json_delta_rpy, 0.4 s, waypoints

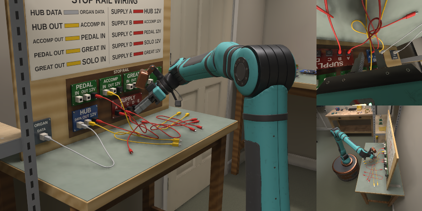R 680 -351 978, 63 40 -67, -53 85 -1, 32. Base. Camera -80 788 1374, 49 -83 -27, -86 -51 1

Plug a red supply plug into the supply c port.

{"arm": {"position": {"x": -31.7, "y": 70.3, "z": 19.2}, "rotation": {"roll": -0.6, "pitch": 1.5, "yaw": 29.6}}}
